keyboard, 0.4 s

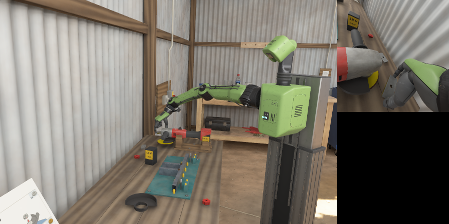R -41 528 1819, -1 100 2, -90 0 -44, 42, tips 15 7 124, 15 84 125, 6 44 63, -10 43 56. Base. Camera 1405, 0 21 98, 100 -2 0

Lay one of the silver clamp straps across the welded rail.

> a1 r41 x15
